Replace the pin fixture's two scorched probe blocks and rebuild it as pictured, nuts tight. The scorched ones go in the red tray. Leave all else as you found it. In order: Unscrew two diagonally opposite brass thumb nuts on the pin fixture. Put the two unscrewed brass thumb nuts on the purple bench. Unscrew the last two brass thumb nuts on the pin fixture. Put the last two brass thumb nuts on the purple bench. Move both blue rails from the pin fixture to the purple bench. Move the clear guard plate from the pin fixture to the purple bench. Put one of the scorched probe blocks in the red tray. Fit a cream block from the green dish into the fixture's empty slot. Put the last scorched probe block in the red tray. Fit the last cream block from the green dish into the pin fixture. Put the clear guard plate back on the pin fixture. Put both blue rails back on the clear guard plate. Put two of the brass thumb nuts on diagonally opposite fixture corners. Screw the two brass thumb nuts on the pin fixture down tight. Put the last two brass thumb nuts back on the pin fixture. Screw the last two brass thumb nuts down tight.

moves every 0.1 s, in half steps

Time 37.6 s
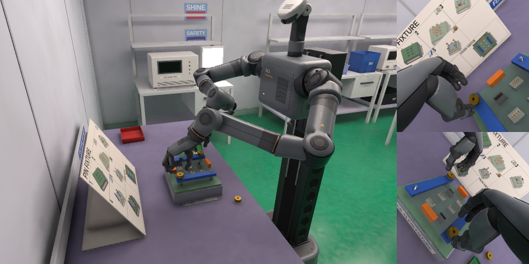C525 R502634496500600500419500441040t517518623i526575624m506575625r487540566e508587601 L483635453500600500599500513040t517482623i526425625m506425625r487460566e592603429

hold
R503514503t500503500i500497500m500496500 L502502502500506500500t500499500m500501499
R507530504i500499500m500498500 L501506504500514500500t500494500i500503500m500504499
R508532502t500510499i500496500m500495499r500500498 L503510505500520500500t500498500i500502500m500501500
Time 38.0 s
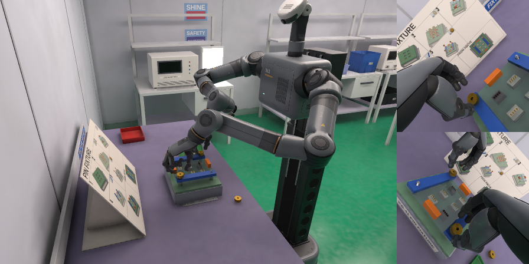C525 R502638496500600500419500441036t517521623i526573624m506573625r487540566e508589601 L483636454500600500600500506036t517479623i526426625m506427624r487460566e592603429

R504526501t500504500i500497500m500496500r500500501 L505512505500522500500t500495500i500503500m500503500r500500499
R502514500500498500500t500503500i500496500m500495500r500500501 L505514505500526500500t500499500i500502500m500501500r500500501
R500504500500496500500t500502500i500496500m500496500 L505516505500528498500t500494499i500503499m500503499r500500499
Rt500503500i500496500m500495500 L503518503500526498500t500501500i500501500m500500501r500500501
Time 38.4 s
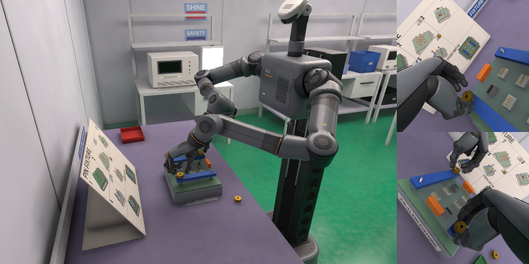C525 R503641496500600500420500440025t517526623i525568624m506567624r487540567e509590601 L484639455500600500599500486029t517475623i526429624m506430624r487460566e593602427

Ri500496500m500495500 L502518502500522500500m500500501
R500500500t500503500i500496500m500495500 L500514500500516500500
Rt500498500i500496500m500495500 L500510500500518500500
Ri500496500m500499500 L502504498500548500500
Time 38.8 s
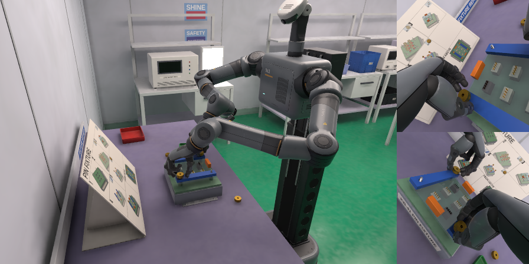C525 R503641496500600500420500440021t517526623i525564625m506563625r487540567e509590602 L484642455500600500595500468032t517478623i526429625m506429625r487460567e593601427

R500500500500494500500t500505499i500498500m500498499r500500499 L502502498500576498500t500498500i500503500m500504499
R500500500500458500500t501514497i500495498m500494497r500500497e496474526 L500498500502554500500t500496500i500505500m500506499
R502502500500420498500t502522494i499491497m500490496 L500496502502518500500
R502500502498404498500t502522494i499491497m500490496r500500497 Lt500496500i500505500m500505500
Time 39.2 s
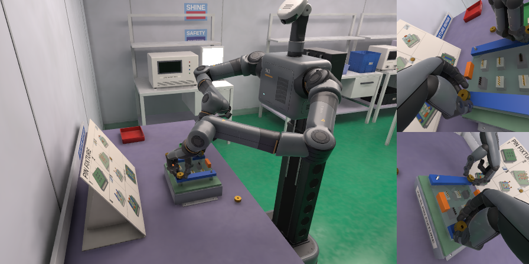C525 R503641496500600501450501413017t517529623i525563624m506562624r487540564e508585606 L484642455500600500580500440024t517474623i525433625m506434624r487460567e590597426

R500498502498410498500t501516496i499493498m500493497 Lt500497500i500505500m500499500
R498498500498444500500t500504499i500497499m500497499r500500501 Lt500497500i500505500m500499500
R498498500498480500500t500498500i500500499m500500499 Lt500501500i500505500
Rt500498500i500501500m500501500 Lt500498499i500502499m500502499
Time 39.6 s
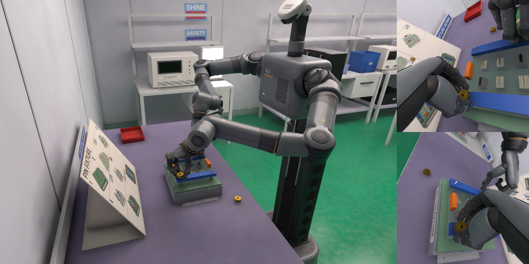C525 R503641496500600500483499401020t518527624i525564624m506563624r487540565e507578609 L484642455500600501580500440021t517473623i525437625m506433625r487460567e590597426

Rt500498500i500502500m500502500 Lt501491498i500505498m500506498r500500497
Rt499497500i500502500m500502500 Lt501485496i499507497m500508497
Rt499494500i501507500m500508500 Lm500507498r500500497
Rt499492500i501509500m500511500r500500501 Li499507498m500507498r500500497
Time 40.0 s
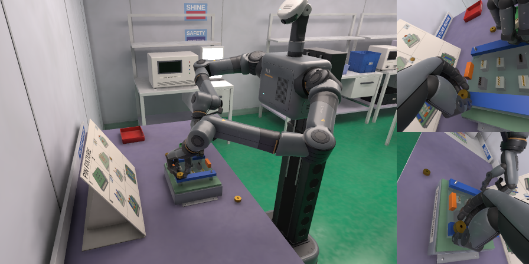C525 R503640496500600499483499402029t517523624i526569624m506568624r487540565e507578609 L484642455500600500580500440018t517470623i525438624m506435624r487460564e590597426

Rt500495500 Lr500500497
Rr500500502 Lr500500497
Rt500499500r500500501 Lr500500497
hold
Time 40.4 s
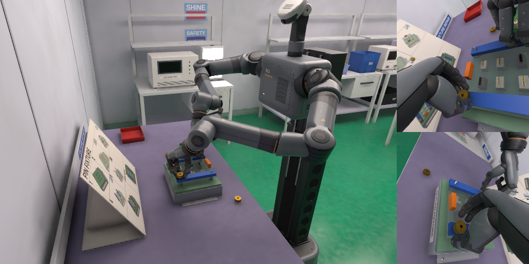C525 R502640496500600499483499402039t517519624i526575624m506575624r487540566e507578609 L484642455500600500580500440017t517471623i525438624m506435624r487460560e590597426

Lr500499497
hold
L500500500500492500500
L500500500500458500500r500499499
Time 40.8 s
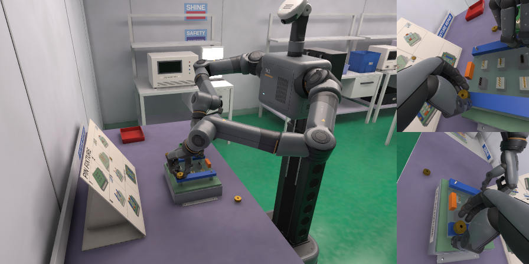C525 R502640496500600499483499402040t517519624i526575624m506575624r487540566e507578609 L484642455500600500584500446018t517471623i525438624m506435624r487459558e590597426

R500500498500506500500 L498500500500420500500
R502500498502534500500 L498500500500404502500t502486496m500508497r500499499
R505500497502566500500e505538489 L498500500500408502500t501489497m500506498
R503500497500582502500 L500498500500442502500t500496499i500502499m500502499
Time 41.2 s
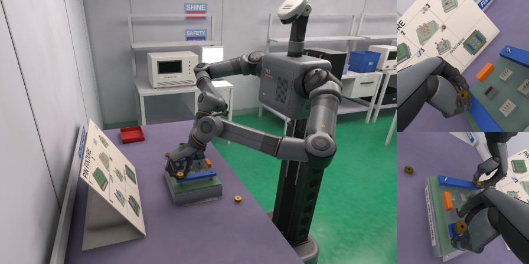C525 R503641496501600500451501413040t517519624i526575624m506575624r487540566e508582608 L484642455500600500600500508017t517470623i525438624m506435624r486458557e593603428

R500498498499582504500 Lt500501500i500499500m500499500r500501501
R496498501500564502500 L500500498500498500500t500501500i500499500m500499500
R489496504500540502500 Lt500502500i500498500m500498500
R491498504500520502500 L500498500500500500500t500502500i500498500m500498500
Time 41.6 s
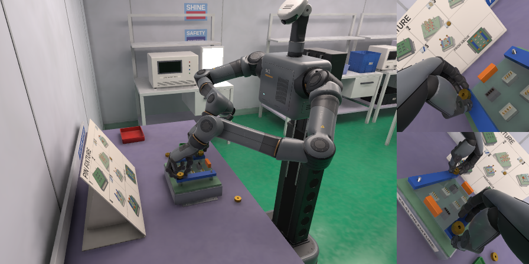C525 R501640496500600499420500440040t517519624i526575624m506575624r487540566e509589603 L484642455500600500599500512022t517473623i525435625m506433624r487458558e593604429

R498500502 Lt500506500i501493500m500495500r500500501
R500500500 L497498493t500509500i501489500m500493500r500501505
R498500498 L494498488t500507500i501491500m500494500r500501505
R492500488e497494487 L483498494i500496500r500501506
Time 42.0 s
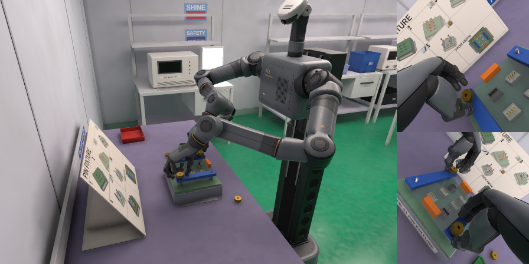C525 R501640496500600500419500441040t517519624i526575624m506575624r487540566e509590602 L483642453500600500599500512038t517480623i526425625m506426624r487460562e593604429

R484500482e494488482 L472500504r500500505
R475498492e497492493 L472500516t500501501
R468498505t501504500e500496508 L476500525r500500502
R463500502t501509499e499496504 L469500518t502493500
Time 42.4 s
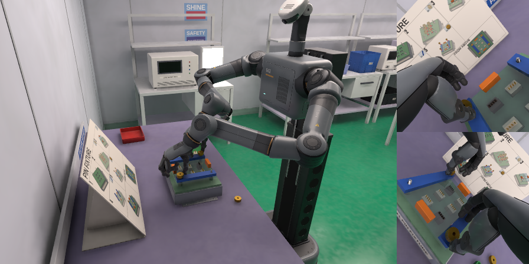C525 R496640495500600500420500441048t516510624i526575624m506575624r487540566e508588601 L478642457500600500599500512047t516489624i526425625m506425624r487460566e588604432

R466500486t501511499e496496489 L465500502t502490500
R482500471500500500500t502513499 L471500481t501488499
R503500462t503512499 L484502463t499489499
R523500464t503507500 L504502458
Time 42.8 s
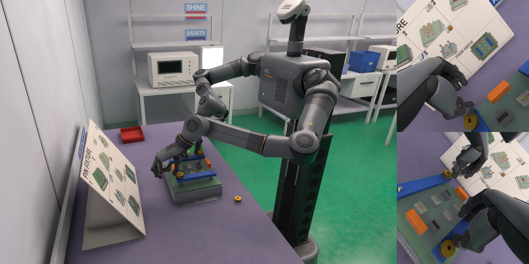C525 R493640490500600500419500441034t516524623i526575624m506575624r487540566e508588597 L472642453500600500599500512035t518476623i526425625m506425624r487460567e583603433

R534500475 L521498464t498499500
R533498497t501499501 L531498482t498503500
R525498516t500495500 L530500503t498505501
R509500531t499494500 L522502521t500507501
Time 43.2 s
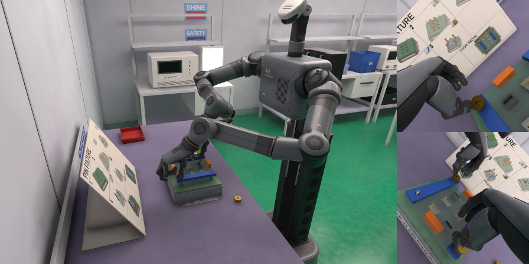C525 R500640489500600500420500441031t520527622i526575624m506575624r487540566e508590595 L478642449500600500599500512032t515473623i526425625m506425624r487460567e589603430

R498502536t497491501 L515502532t501509501
R495502530t494488501 L509500531t503509501
R493502523t491487501 L500500525t505507501
R489502520t489488501 L494500517t506503501
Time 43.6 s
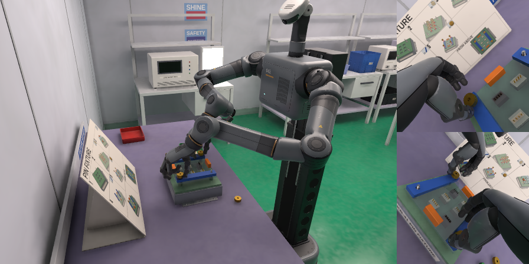C525 R500640492500600500419500441043t521515624i526575624m506575624r487540566e508590598 L480642453500600500599500512044t515486624i526425625m506425624r487460567e590604430

Rt489493500 L493500511t505500500
Rt492500500 L495500503t504497500
R499502496t496502500 L498500498t503495500
Rt499504500 L501498494t502492500
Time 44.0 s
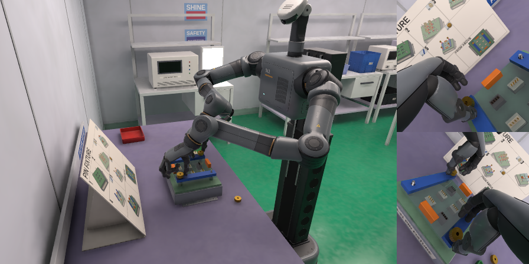C525 R499640494500600500419500441047t511511624i526575624m506575624r487540566e509590600 L480642454500600500599500512046t519488624i526425625m506425624r487460567e589604431

R498500498t501506500 L500498498t501491499
R485500505t504507500 L491500512t500491499
R473500510t505508500 L479500522t499491499
R467500501t505509499e497488503 L470498516t500490499
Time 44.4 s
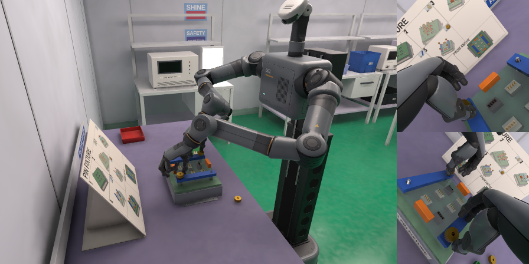C525 R496640495500600500419500441046t513513624i526575624m506575624r487540566e509589601 L478642457500600500599500512044t519486624i526425625m506425624r487460567e588605432

R470500487t504510499e494488488 L465498502t500489499
R484500472t505510499 L471500481t499489499
R503500462 L483502465t497493499
R520500466t504503500 L503500460t497498500
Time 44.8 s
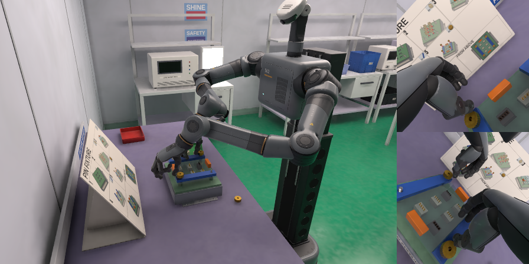C525 R493640489500600500419500441035t517524623i526575624m506575624r487540566e508588596 L473642453500600500599500512033t518474623i526425625m506425624r487460567e584603433

R534500479 L520498468t498504500
R533498499t501497501 L528498486t498506501
R525500516t499496501 L528500504t499508501
R512500529t498495501 L522500521t500508501
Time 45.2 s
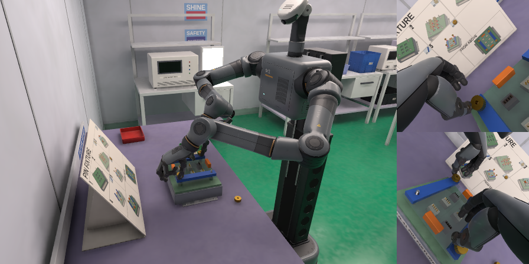C525 R500640489500600499420499441033t521526623i526575624m506575624r487540566e508589595 L478642449500600500599500512035t515477623i526425625m506425624r487460567e589603430

R497502538t497492501 L515500534t501509501
R479502538t494491501 L498500545t503507501
R463504535t491491500 L481500547t505504501
R454504520t490496499 L466498531t506499500
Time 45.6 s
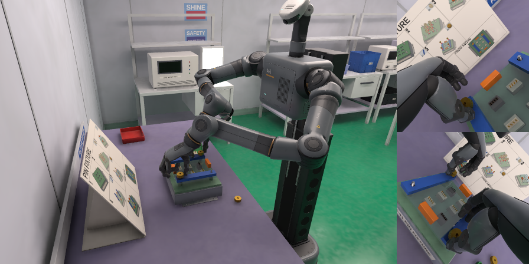C525 R497640495500600500419500441050t519508624i526575624m506575624r487540566e508589600 L479642457500600500599500512048t515490624i526425625m506425624r487460567e588605432

R456502496t490506499e495488493 L460500511t505495500
R476500472500500500500t495509499e494490474 L469504483t502493500
R504500458t499506500 L489502460t500495500
R525498463t503504500 L510498457t498497500
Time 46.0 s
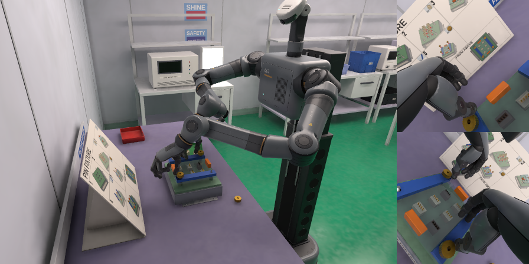C525 R493640490500600500419500442039t510519623i526575624m506575624r487540566e508588597 L472642454500600501599500512037t522479624i526425625m506425624r487460567e583604434

R538498476t507502501 L523498462t495500500
R540500495500498500500t508497501 L532500477t494505500
R534502512t506493501 L538502494t495509500e531498482
R518502529t503490501 L531502517t497511501
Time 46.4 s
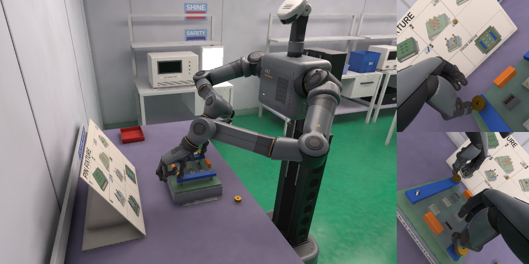C525 R500640488500600500420500440036t520523623i526575624m506575624r487540566e508589594 L479642449500600500599500512037t515479623i526425625m506425624r487460567e589603430

R499500541t500490501 L516500537t499510501
R479500538500502500500t498492501 L496498544
R464502533t495494501 L480500543t502502500
R458502515 L468500525t503498500
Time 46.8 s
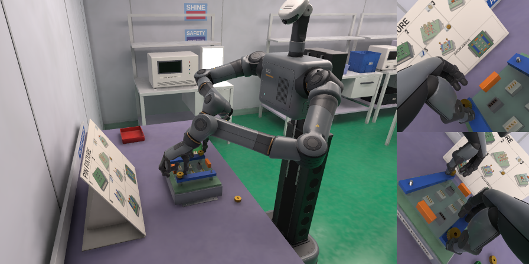C525 R497640495500600500419500441051t521507624i526575624m506575624r487540566e508589600 L478641457500600500599500512049t514491624i526425625m506425624r487460567e588604432

R463502492t494507500 L464500504t503494500
R480500473t495511499e496494474 L472502479t502491500
R499500461t498513499e495496466 L486502462t500491499
R519498461t502513499 L504502454t499492499
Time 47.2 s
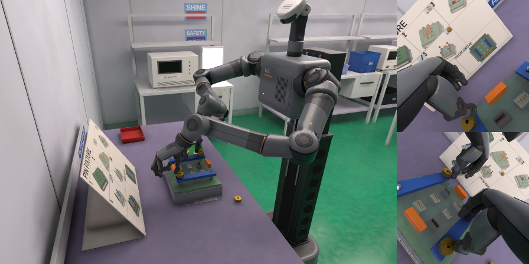C525 R492640491500600500419500441042t510517623i526575624m506575624r487540566e508588597 L472642455500600500599500512038t521480623i526425625m506425624r487460567e583603434

R536498469t505510500 L521502453t496496499
R542500487t508503501 L533502471t495501500
R537502507500500500500t507496501 L539502490t495506501
R520502527t505492501 L531502517t496510502
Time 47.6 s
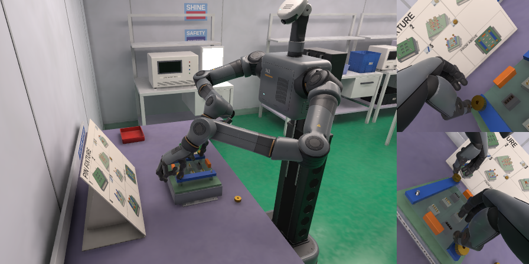C525 R500640488500600500420500440032t519526623i526575624m506575624r487540566e508589594 L479642449500600500599500512034t515476623i526425625m506425624r487460567e589603430

R503500542t502491501 L519502535t499510502
R500500543t499491501 L516500528t501507501
R503502540500502500500t494491501 L522500513t503504500
R502502527t493494501 L516500504t503501500
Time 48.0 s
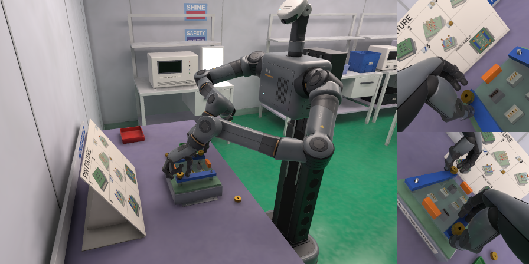C525 R501640497500600500419500441041t519517624i526575624m506575624r487540566e509589601 L483642454500600500599500512043t515484624i526425625m506425624r487460567e592604430

Rt496498500 Lt502498500
R501500496t498501500 L501500496
R501500494t499503499 L501500494
Rt500502500
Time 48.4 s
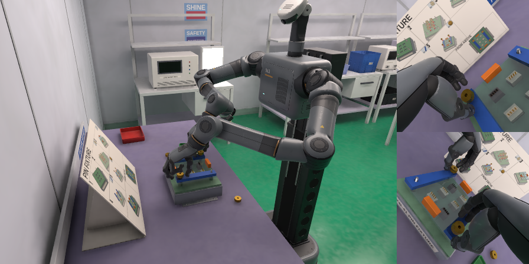C525 R501640496500600500419500441041t517518623i526575624m506575624r487540566e509590602 L483642453500600500599500512041t517482624i526425625m506425624r487460567e593604429

R498500500 L500500502t500499500
R492500490 L487498503
R484498482e495492485 L474500506
R475498492 L474500517
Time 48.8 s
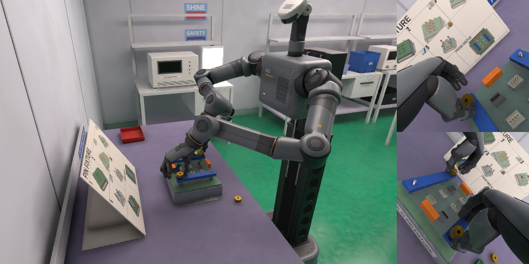C525 R499640494500600500419500441046t516513624i526575624m506575624r487540566e508589600 L480642454500600500599500512045t515487624i526425625m506425624r487460567e590604431

R468500505t501504499 L476500525
R465500500t501509499 L469502518t502492499
R466500486t500512499 L465500502t502490499
R480500471t502513499 L471500481t501489499
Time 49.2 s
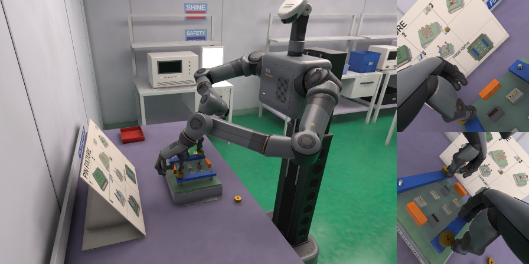C525 R493640494500600500419500441043t514515623i526575624m506575624r487540566e508588600 L474642458500600500599500512042t519484624i526425625m506425624r487460567e585604434

R501502461t503512499 L484502463t499490499
R520500466t503505500 L502502455
R534498475 L521500462t497498500
R536500496t502497501 L531500480t497502500
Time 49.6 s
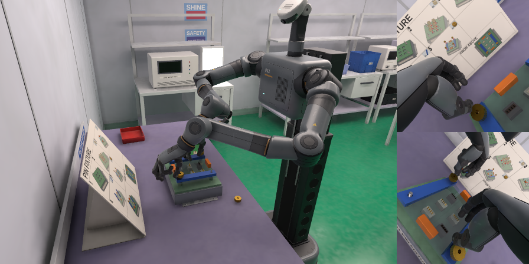C525 R497640487500600500419500441034t518524623i526575624m506575624r487540566e508589594 L475642449500600500599500512031t518473622i526425625m506425624r487460567e586603432

R527500516t501496501e499498512 L533502499t498505501e528498484
R511500531t499495500 L524502522t498508501
R497500538t497492501 L514502536t500510502
R479502538t494492500 L500500545t502510501
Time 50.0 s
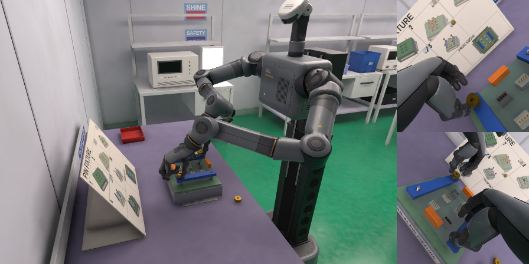C525 R500640491500600499420500441037t524521623i526575624m506575624r487540566e508589597 L480642452500600500599500513039t511481623i526425625m506425624r487460567e590603430

R464502533t491492500 L483500547t506507501
R454502520t491496500 L468500534t508502501
R454502502t490505500 L460500515t508496501
R473502475t494511500 L466502486t505492500
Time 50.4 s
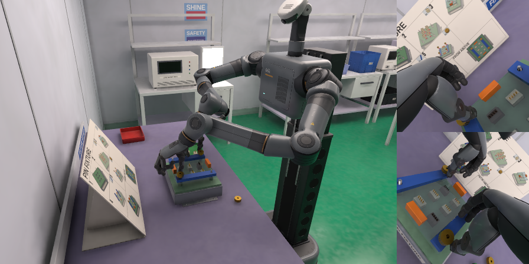C525 R492640495500600500419500442046t514512624i526575624m506575624r487540566e508588600 L473641458500600500599500512045t519487624i526425625m506425624r487460567e584604434

R495502458t497510499 L484502461t502493500
R499498461t502505500 L511500453t498496499
R497496470500498500500t505503500 L525498461t495498500
R516498475t505500500 L534500477t492505500
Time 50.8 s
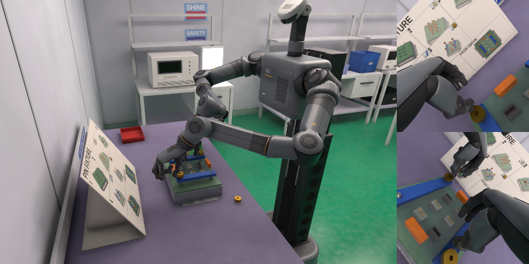C525 R492640487500600500419501441039t515519623i526575624m506575624r487540566e508588594 L474641450499600500599500512031t519473622i526425625m506425624r487460567e585603432

R544500477e500502475 L536504496t494510501
R558500499500500502500t501499500 L529506517t496513501
R549498530 L521504532t499512501
R521498560 L520498529t501507501
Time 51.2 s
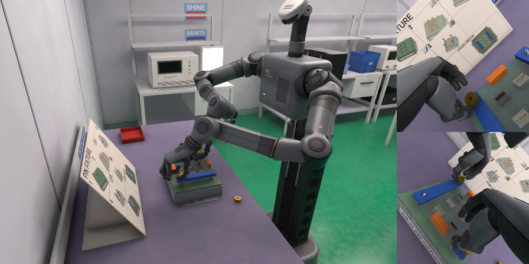C525 R503640488499600500420499440040t517519623i526575624m506575624r487540566e508590593 L481642452500600500599500512043t513485623i526425625m506425624r487460567e590604430

R494500570 L524498514t502504500
R489502547 L514500501t503498500
L505502497t502496500
Lt502495500
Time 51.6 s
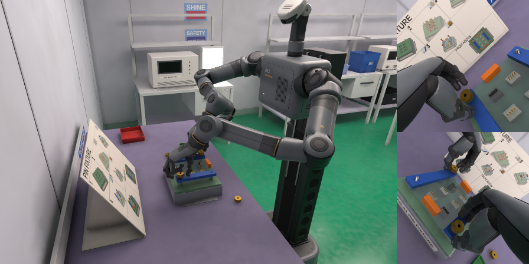C525 R501640497500600500420499441040t517519623i526575624m506575624r487540566e509589602 L483642453500600500599500512042t516484624i526425625m506425624r487460567e593605429

R501500496 L501500496
R498498498 L498498500
R492498490 L487498505
R484500482 L475500509
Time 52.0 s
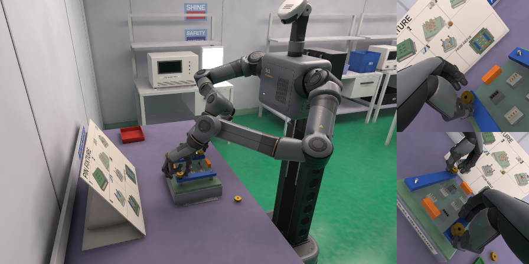C525 R500640495500600500420500441041t517517623i526575624m506575624r487540566e509589601 L481642454500600500599500512041t517483624i526425625m506425624r487460567e592605430

R475500492 L474500515
R468500505e498488510 L474500523
R463502502t501508500e497488503 L469500518t501493500
R466502488t501511500 L464500504t501490500
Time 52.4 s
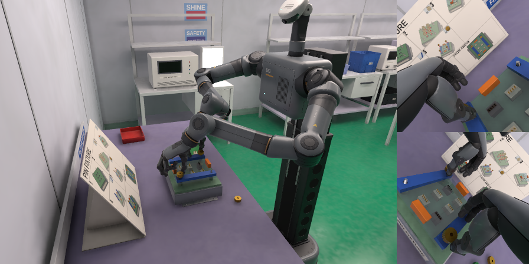C525 R494640495500600500420500441047t515512624i526575624m506575624r487540566e508588601 L476641458500600500599500512046t518488624i526425625m506425624r487460567e586605433

R482500471t502512499 L471502481t500489499
R501500459t503511499 L484502463t499490499
R521500464 L504502456t498494499
R534498475t503503500 L522500460t497499500
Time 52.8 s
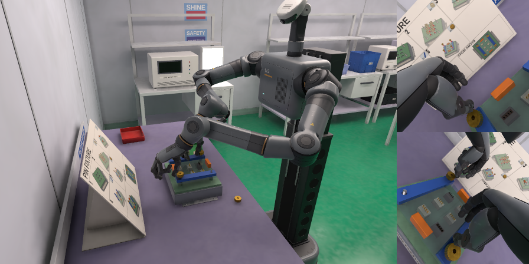C525 R495640488500600500420500441033t517525623i526575624m506575624r487540566e508588595 L473642451500600500599500512031t519473623i526425625m506425624r487460567e584603433

R535500498t502499501 L532500479t497503500e529494480
R527500516t501497501 L533500501t497506501
R511500531t499494501 L524502522t499508501
R497502538t497491501 L514502536t500509501
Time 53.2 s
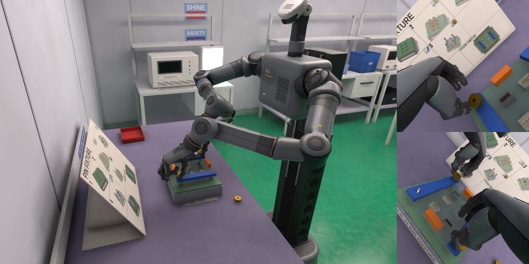C525 R500640490500600500420500440033t523525623i526575624m506575624r487540566e508589596 L479642450500600500599500513035t512477623i526425625m506425624r487460567e590603430

R479502538t494490501e500490535 L498500545t503509501
R465502537500502500500t491490500e499486531 L481498545t506506501
R464504541t491493500 L468498534t507500500
R475504537t490504499 L460500515t507495500
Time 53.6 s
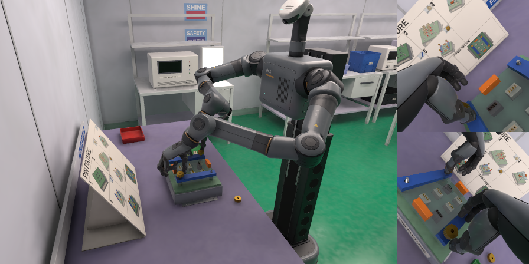C525 R496640498500600499419499441046t517512624i526575624m506575624r487540566e508588603 L476642458500600500599500512048t517490624i526425625m506425624r487460567e586604433

R512502511t495506499 L466502486t504491500
R540500485502502500500t500504500i500498500m500498500 L483500465t501493500
R545496475502514500500t502506500i500496500m500496500 L489498467t499496500
R529492482500526502500t503505500 L487498475t497499500
